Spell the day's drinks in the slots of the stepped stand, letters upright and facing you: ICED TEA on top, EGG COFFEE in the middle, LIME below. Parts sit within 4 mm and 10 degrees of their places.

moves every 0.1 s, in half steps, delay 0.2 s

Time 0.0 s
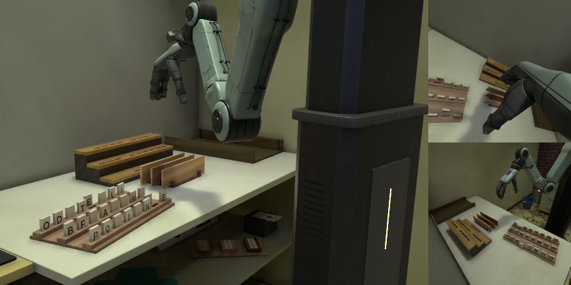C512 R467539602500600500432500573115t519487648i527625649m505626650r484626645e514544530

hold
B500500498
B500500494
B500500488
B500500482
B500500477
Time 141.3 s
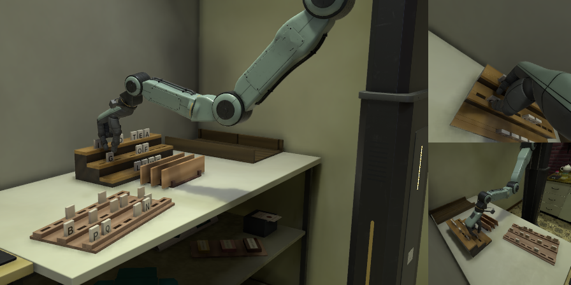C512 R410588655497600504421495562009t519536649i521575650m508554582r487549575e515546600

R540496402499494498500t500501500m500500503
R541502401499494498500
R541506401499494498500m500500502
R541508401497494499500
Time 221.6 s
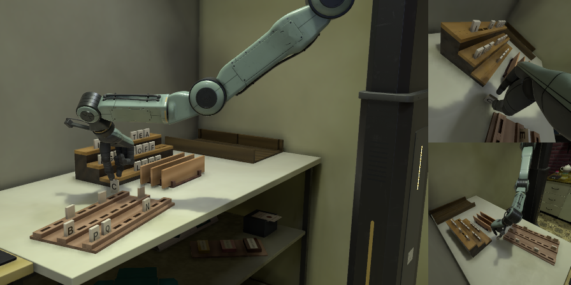C512 R422602619501600502545498589007t519537649i521575650m508552590r487549579e496534579

R501518502t500502500i500497500
R500520500t501505500i501494500
R500518500i501494500
R500514500t500505500i501494500
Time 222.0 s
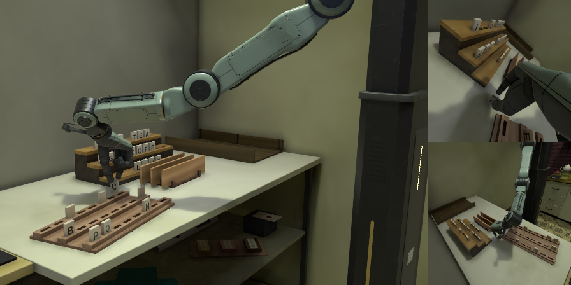C512 R421605620502600504547495588007t519537649i521574650m508552590r487549579e492530579

R500508500t500505500i501494500
R500504500i501494500
R500502500t500502499i500497499
Rt501505498i501493497m500500497r500500498
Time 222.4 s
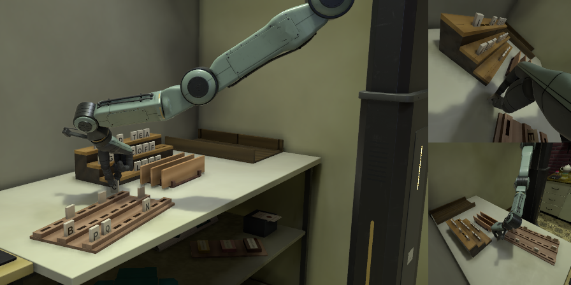C512 R421608620502600504547495588000t519543649i522568651m508552590r487549579e491528579

R500498500t501506498m500499496r500500496
R498488501t501508498i501492498
R499478505500498500500m500500496r500500496
R495468515500492500500m500500496r500500497
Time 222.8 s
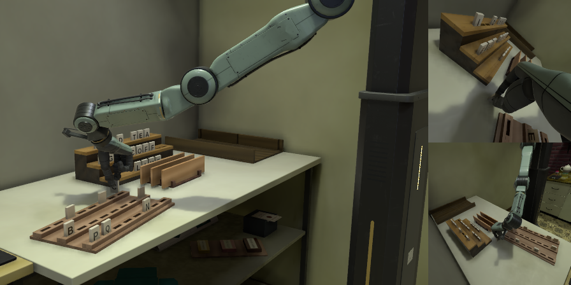C512 R421608620502600504547495588000t519543649i522566650m508552588r487549577e491528579

R492462526500484500500m500500496r500500497
R486456536500476500500m500500496r500501497
R486456543500468500500
R484456547500464500500
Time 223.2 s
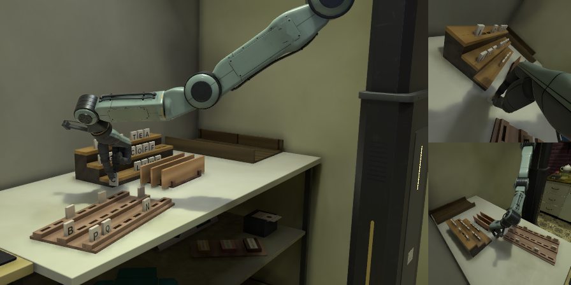C512 R420602623502600504541495591000t519544649i522566651m508551583r487549573e494532580

R485460546502464499500m500501498r500501498
R484462547503464501500
R483464545501464502500
R484466547501466502500
